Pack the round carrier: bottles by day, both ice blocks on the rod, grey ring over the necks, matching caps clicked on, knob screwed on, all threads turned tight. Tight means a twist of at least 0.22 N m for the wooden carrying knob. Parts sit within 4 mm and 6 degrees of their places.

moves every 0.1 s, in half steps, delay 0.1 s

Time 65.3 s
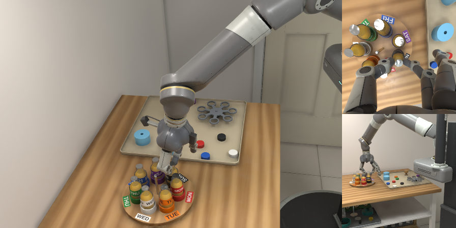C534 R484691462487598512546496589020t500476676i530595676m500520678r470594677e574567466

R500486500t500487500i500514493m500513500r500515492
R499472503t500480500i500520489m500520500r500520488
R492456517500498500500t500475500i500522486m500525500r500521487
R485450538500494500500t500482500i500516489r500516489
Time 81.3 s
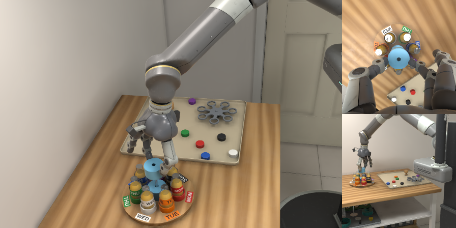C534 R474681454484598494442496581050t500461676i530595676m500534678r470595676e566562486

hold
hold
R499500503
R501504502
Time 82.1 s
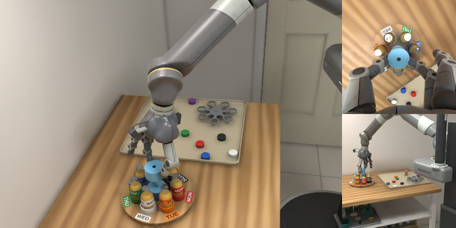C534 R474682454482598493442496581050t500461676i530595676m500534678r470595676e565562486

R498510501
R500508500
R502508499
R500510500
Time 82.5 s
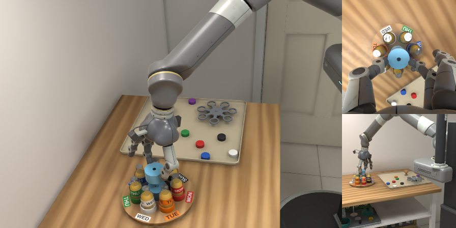C534 R474685454482598493442496581050t500461676i530595676m500534678r470595676e565563486

R501512502
R501510502
R500508500
R500510500
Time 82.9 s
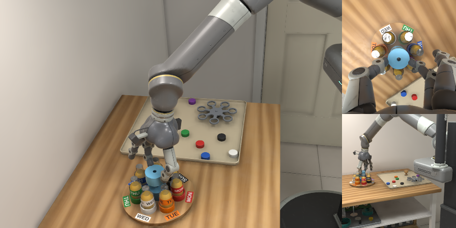C534 R474687454482598493442496581050t500461676i530595676m500534678r470595676e564564486

R500510500
R500510500
R500508500
R501508502
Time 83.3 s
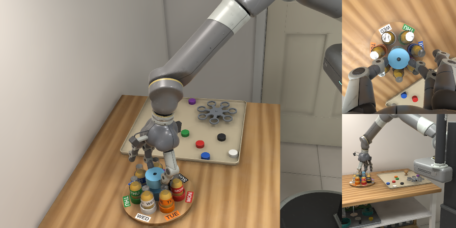C534 R474690454482598493442496581050t500461676i530595676m500534678r470595676e563566485

R501510502
R501510502
R500510500
R500508500
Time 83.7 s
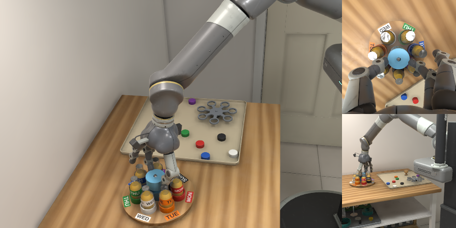C534 R474692454482598493442496581050t500461676i530595676m500534678r470595676e563567485

R502508499
hold
R500500500
hold
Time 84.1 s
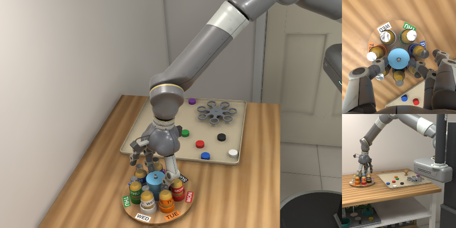C534 R474693454482598493442496581050t500461676i530595676m500534678r470595676e562568485

hold
Rt500512498m500483496
Rt500504499m500494499
Rt500499500m500501500
Rt500498500m500502500
Rt500496500m500502500
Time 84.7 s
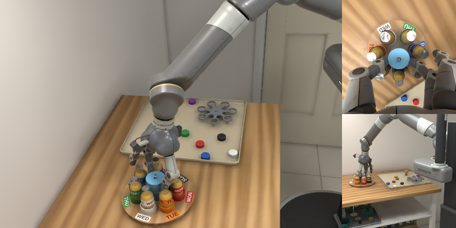C534 R474693454482598493442496581052t500460676i530595676m500536678r470595676e562568485

Rt500497500
Rm500501500
hold
Rt500497500
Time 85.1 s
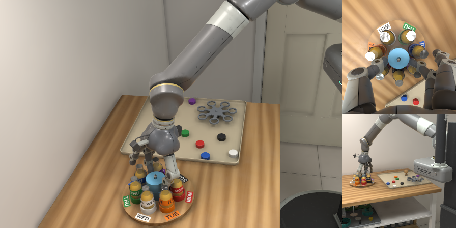C534 R474693454482598493442496581056t500458676i530595676m500538678r470595676e562568485

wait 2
R502486499t500501500i500530481m500497499r500530481
R504468503t500506499i500527483m500490498r500527484
R509446520502504499500t500512498i500514491m500482496r500514491
R521434541501508497500t500516497i500496503m500478494r500496502
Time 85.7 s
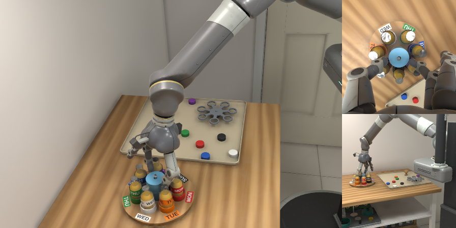C534 R474690454482598493442496581053t500459676i530616664m500535678r470616664e563565485

R535448565500512496500t500500501i500506495m500507502r500506495
R545470587502514495500
R549490594502516495500
R549504596501518493500
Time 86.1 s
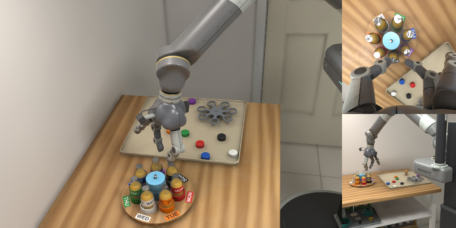C534 R481679468484599495449496586040t500466675i530621660m500529677r470622660e570553491

R551512595503516492500m500502500r500501499
R551516595504516494500i500501499
R550520593502518495500
R549524596501518493500
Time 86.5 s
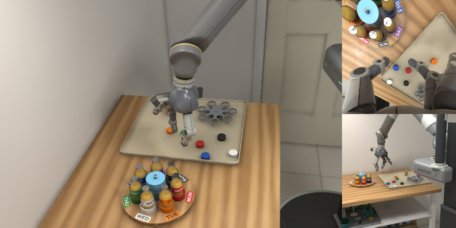C534 R493681489487599498460497592049t500463676i530624657m500536678r470624658e574546499

R549524596501516493500
R549526594502516495500r500502498
R550524592502516495500
R550524592502516495500
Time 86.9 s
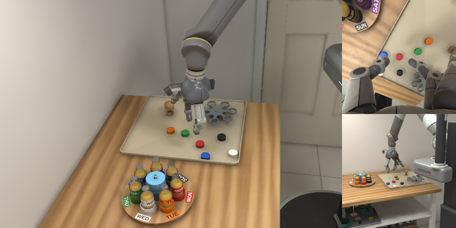C534 R504687510491600500473498596050t500463676i530625657m500536678r470623658e575543507

R549524594500518496500
R549524594499518494500e496500553
R550524593499516494500e494504554
R550526593499516494500e494506549
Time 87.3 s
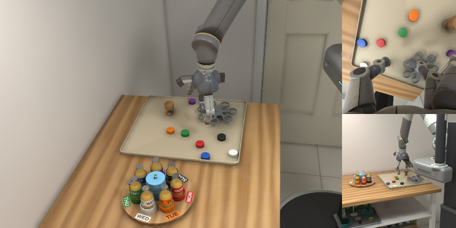C534 R515692530495600501486498599050t500463676i530625657m500536678r470623659e575543517

R546524589500516496500e496508548
R542520580502514495500e497508546
R530514559501510497500e497508532
R520510537501508497500e498506519
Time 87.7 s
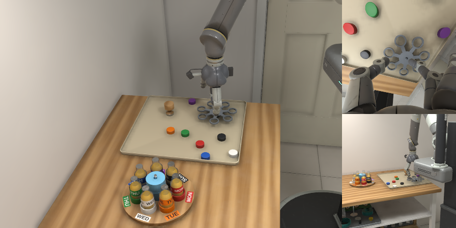C534 R526697550499600501497499600050t500463676i530625657m500536678r470623659e574544528

R510506517e497504508
Re498500501
hold
hold
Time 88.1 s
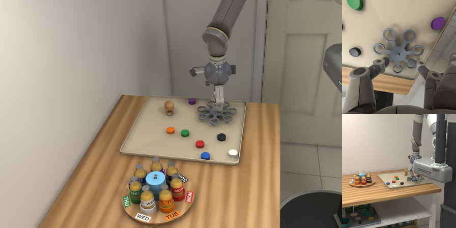C534 R528699555500600501501499600050t500463676i530625657m500536678r470623659e574545531

R500506500
R500514500
R500520500
R498520501498500501500
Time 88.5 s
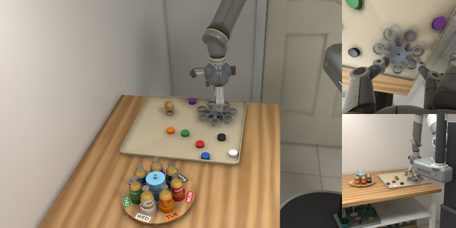C534 R529700555500600501501499600050t500463676i530625657m500536678r470623659e573546531

R500518500
R500516500
hold
hold
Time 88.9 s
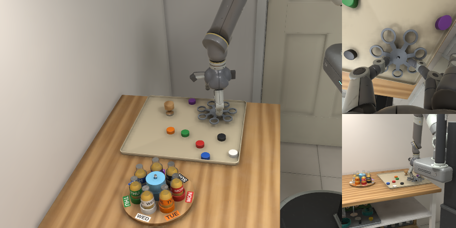C534 R528705555500600501501499600050t500463676i530625657m500536678r470623659e570549533

R500500500
hold
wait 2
Rt500505500m500494500r500502498
hold
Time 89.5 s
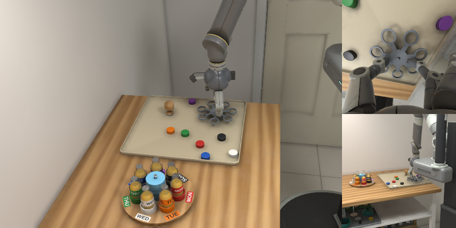C534 R528705555500600501501499600050t500463676i530625657m500536678r470623659e570549533

Rt500505500
Rt500505500m500494500
Rt500501500m500494500
Rt500501500m500498500
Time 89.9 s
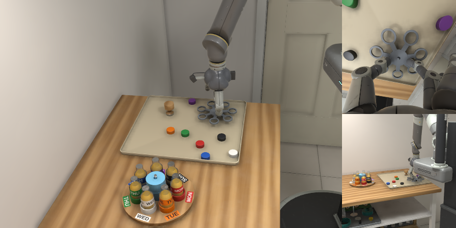C534 R528705555500600501501499600038t500468676i530625657m500529679r470622659e570549533

R502502499t500505499i500497503m500492498r500501499
R502504499i500495505m500493497r500499500
Rt500506499i500493506m500492498r500499501
R500502500t500506499i500497503m500491498r500499500
Rt500506498i500498501m500492498r500500499
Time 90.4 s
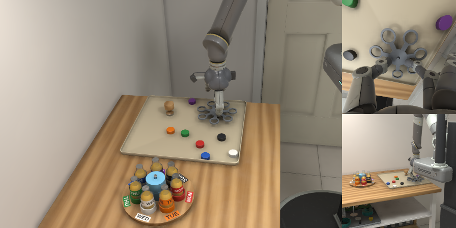C534 R528705555500600501501499600032t500470676i530620661m500525677r470618663e570549533

Rt500506498i500501499m500491497r500499500
Rt500506498i500501499m500490497r500494505
Rt500506498i500502499m500489496r500495504
R499502498t500507498m500487496r500493505
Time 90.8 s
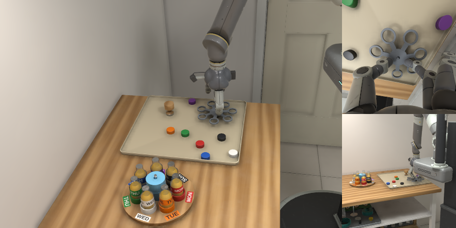C534 R528705555500600501501499600029t500472675i530615666m500525677r470617663e570549533

Rt500508498i500501499m500486496
Rt500509498i500499500m500485495r500495503
Ri500497502m500484494r500495503
Rt500510497i500495504m500483494r500495503
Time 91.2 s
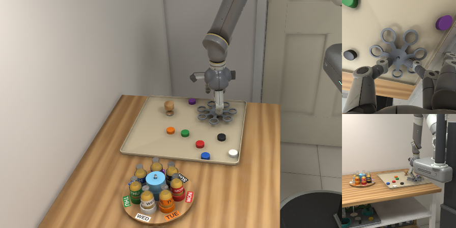C534 R528705555500600501501499600029t500472675i530615665m500525677r470610668e570549533

Rt500511497i500493505m500482494r500496502
Rt500512496i500495503m500481493r500496502
R500502500i500499500m500479493r500497502
R500500500t500513496i500498501m500478492r500497502
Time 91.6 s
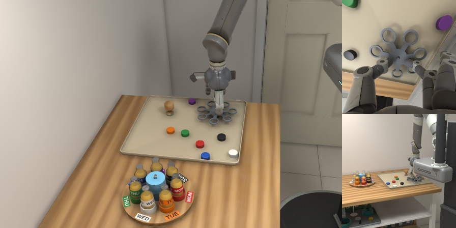C534 R528705555500600501501499600029t500472675i530608670m500525677r470604671e571549533

R500496500t500514495i500495503m500477491r500497502
R500494500t500515495i500493504m500476491r500496502
R500490500m500475490r500496502
R500486500t500516494i500495502m500474489r500496502
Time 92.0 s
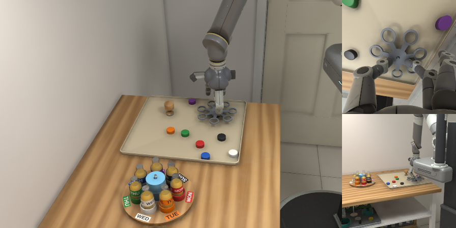C534 R528704555500600501501499600029t500472675i530604672m500524678r470601673e571548533

R500484500t500517494i500495502r500496502
R500484500i500495502
R500480500i500496502r500497501
R500476500
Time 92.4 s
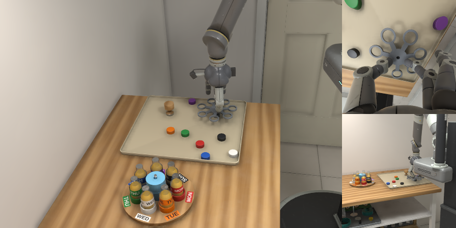C534 R528701555500600501501499600029t500472675i530598674m500524678r470597675e573546532

R495470489500498500500
R485462474500494500500
R473460453502490499500
R463464431502486499500
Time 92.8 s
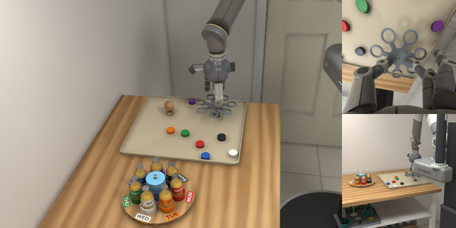C534 R527694552500600501498499600029t500472675i530596676m500524678r470595676e576542529

R454470416500484500500
R451478410500482500500
R450482408499482498500
R452484408499482498500
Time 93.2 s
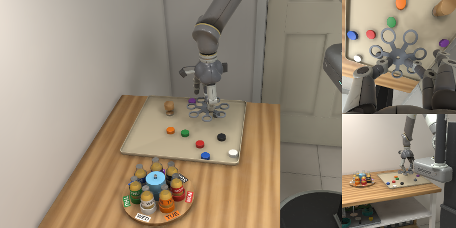C534 R517687535499600501486499599029t500472675i530596676m500524678r470595676e577541518

R450484408500482500500
R450484408500482500500
R450486408498482501500
R450486408498482501500
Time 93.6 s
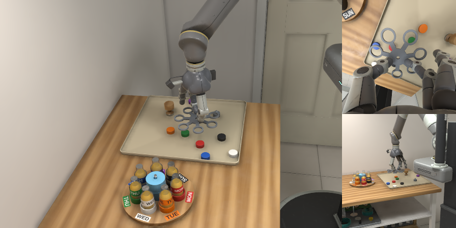C534 R506683515500600501473499596029t500472675i530596676m500524678r470595676e575543509

R451484410500480500500
R452484408501480502500
R450486408499482503500
R450486408498482501500
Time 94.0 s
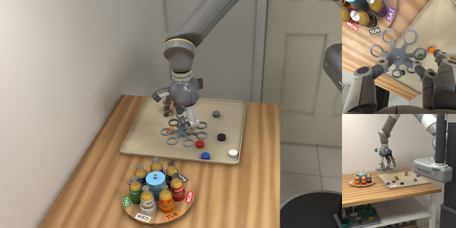C534 R495680494500600501459499591029t500472675i530596676m500524678r470595676e571548500

R450486408500482500500
R450488408500482500500
R452494408498482501500
R451500410498482501500
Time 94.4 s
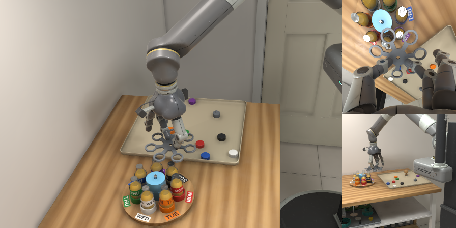C534 R484677474500600501447499585029t500472675i530596676m500524678r470595676e566557492

R457510423499484503500
R466522436499488503500
R478528457500492500500
R488528479498496501500
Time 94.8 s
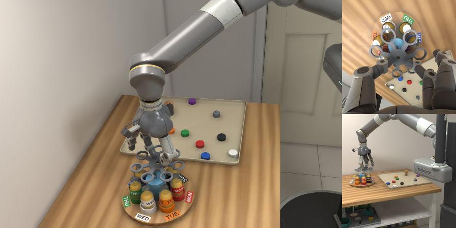C534 R475679456500600501437499578029t500472675i530596676m500524678r470595676e561570485

R496518495
R499506503
R501500502
hold
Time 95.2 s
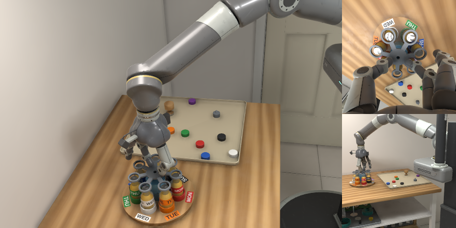C534 R473684454499600501436499576029t500472675i530596676m500524678r470595676e559575483

hold
R501502502
R499506503
R499508503
R500510500
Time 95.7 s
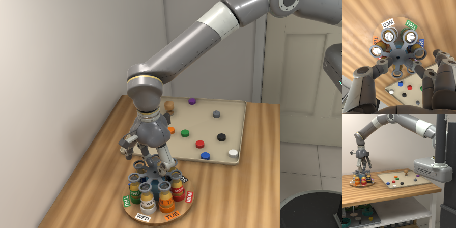C534 R473684454499600501436499577029t500472675i530596676m500524678r470595676e559575483

R500510500
R500508500
R500508500
R500508500
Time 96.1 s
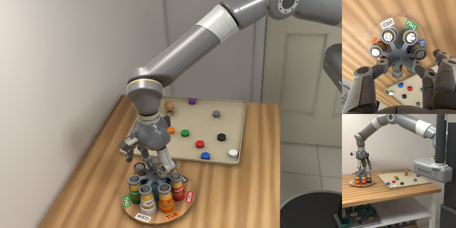C534 R473686454499600501436499576029t500472675i530596676m500524678r470595676e558576483

R500508500
R500508500
R501506502
hold
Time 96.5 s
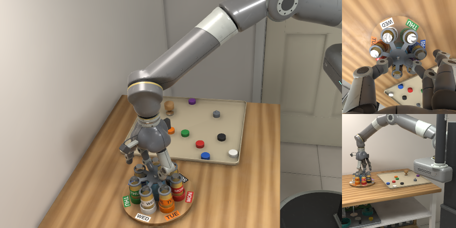C534 R473688454499600501436499577029t500472675i530596676m500524678r470595676e558577483

hold
hold
Rt500515495i500502499m500476490r500503499
Rt500506498i500513493m500489496r500513493
Rt500497500i500521488m500503500r500521488
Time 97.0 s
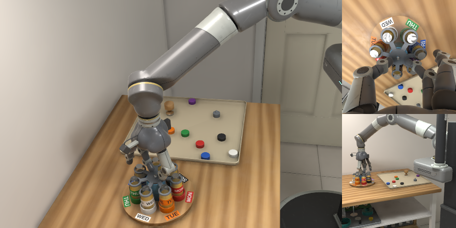C534 R473689454499600500436499577029t500472675i530596675m500524678r470596675e558577483

Rt500493501i500518489m500508501r500526483
Rt500492501i500516489m500510501
Rt500492501i500511491m500507501r500510492
Rm500503500
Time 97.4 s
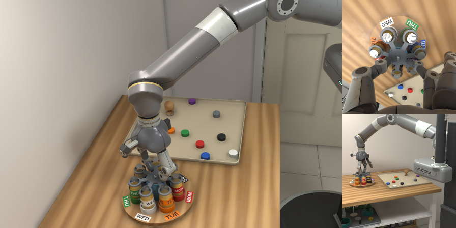C534 R473689454499600500436499577042t500467676i530619662m500532678r470623659e558577483

Rt500499500
R500500500t500501500
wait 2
R500486500t500502499m500497499
R502472504t500506499i500497503m500491498r500498501
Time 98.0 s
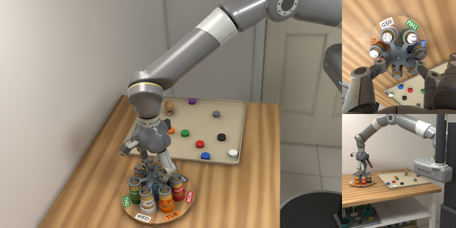C534 R473689454499600501436499577045t500465676i530624657m500533678r470624658e558577483

R511456519500504500500t500503499i500500501m500496499r500500499e514458520
R525452539498512501500t500506499i500496504m500492498r500498501
R539466564496520502500t500499500i500501499m500504501r500503497
R549488581496524502500t500498501r500503497
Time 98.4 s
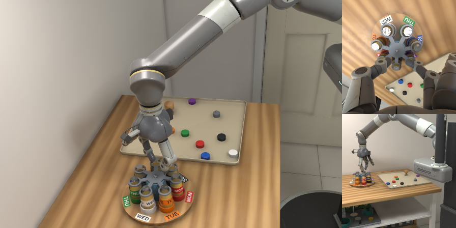C534 R475681458498600500439499579035t500469675i530623658m500527677r470619662e561568487

R551506585496524502500r500503497
R551516585497526504500
R552522584499526503500
R552524584499526503500r500505495
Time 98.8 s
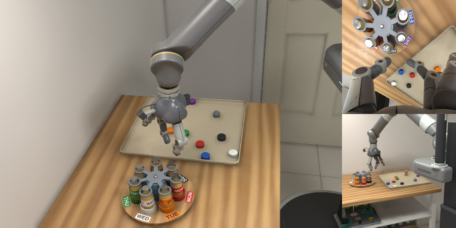C534 R486681476496600498455500589040t500467676i530624657m500531678r470616664e568554495

R550528583499524503500r500506495
R550530583499524503500
R549536581497524504500
R547542577497524504500r500505496
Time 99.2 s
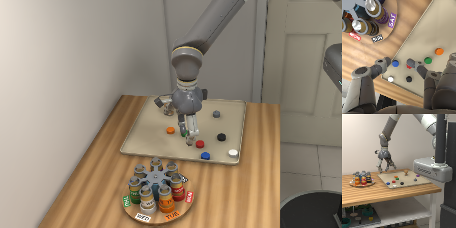C534 R498687495493600498473500596040t500467676i530624657m500531678r470617664e572548502

R542548566498520501500r500505496
R531550552500516500500r500505496
R519544531501510502500r500504496
R509532514r500503497
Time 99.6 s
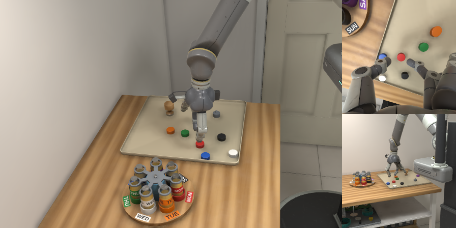C534 R507697509490600497489502599040t500467676i530624657m500531678r470622660e570548509

R504516505
hold
hold
hold
R500510500500502500500t500505500m500496500
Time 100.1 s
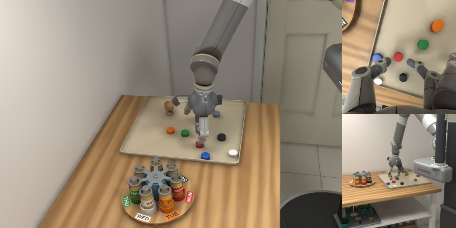C534 R508702511490599498490501599040t500467676i530624657m500531678r470624657e568550510

R500520500
R500522500t500505500m500496500
R500520500t500505500m500496500
R502512499t500505500m500496500
